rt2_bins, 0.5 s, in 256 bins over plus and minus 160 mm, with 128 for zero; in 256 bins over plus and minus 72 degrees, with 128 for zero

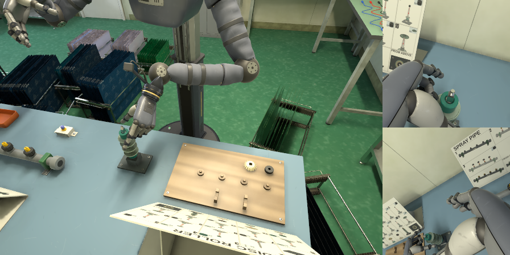R 510 -100 436, -1 90 -44, 93 -15 -33, 96, tips 15 -12 123, 21 106 124, 4 106 125, -13 107 122, -28 104 102. L 550 170 155, 52 -50 -69, -70 -71 0, 72, tips 15 12 123, 15 -105 124, 7 -43 74, -10 -40 66, -22 -39 59. Base. Camera 840 617 676, -57 -38 -73, -51 86 -4

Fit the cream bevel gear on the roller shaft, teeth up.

0 128 128 128 128 128 128 0 128 128 128 128 128 128 128 128 128 128 128 128 128 128 128 91 175 137 129 134 150 140 128 114 127 128 147 119 128 128 128 128 128 128 128 128 128 128 128 128
